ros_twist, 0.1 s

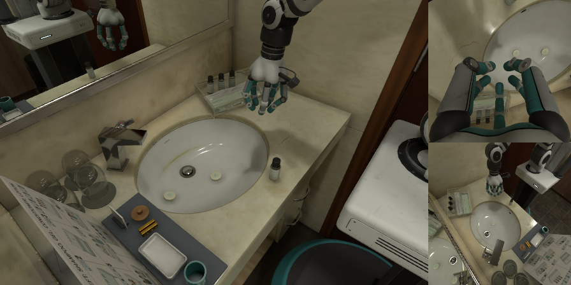R 485 -17 951, 3 13 -99, 97 25 6, 36, tips 0 -26 147, 25 -8 147, 15 21 146, -16 21 147, -25 -8 146. Base. Camera 149 565 1416, 50 -54 -68, -76 -65 -4

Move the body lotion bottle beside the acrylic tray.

twist: {linear: {x: -0.228, y: 0.184, z: 0.001}, angular: {x: 0.14, y: 0.04, z: 0.32}}
gripper: {position: 0.036}
thumb: {thumb_x: 0.000, thumb_y: 0.000, thumb_z: 0.000}
index: {index_x: 0.000, index_y: 0.000, index_z: 0.000}
middle: {middle_x: 0.000, middle_y: 0.000, middle_z: 0.000}
ring: {ring_x: 0.000, ring_y: 0.000, ring_z: 0.000}
little: {little_x: 0.000, little_y: 0.000, little_z: 0.000}
cmd_vel: {linear: {x: 0.000, y: 0.000}, angular: {z: 0.00}}
